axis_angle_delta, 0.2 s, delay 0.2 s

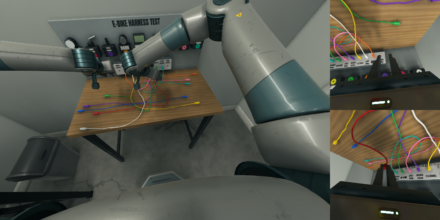R 688 -72 129, 52 -47 -71, 67 74 -1, 12. L 736 220 156, 71 4 -70, -6 100 0, 28. Base. Camera 129 -11 555, 58 -10 -81, -17 -99 0

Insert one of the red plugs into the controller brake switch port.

right position: 4.8 10.8 -0.5; rotation: 0.01 -0.02 1.00 16.5; gripper: 0.0
left position: -5.7 9.1 1.6; rotation: -0.02 0.22 0.98 1.9
base: 0.0 0.0 0.0
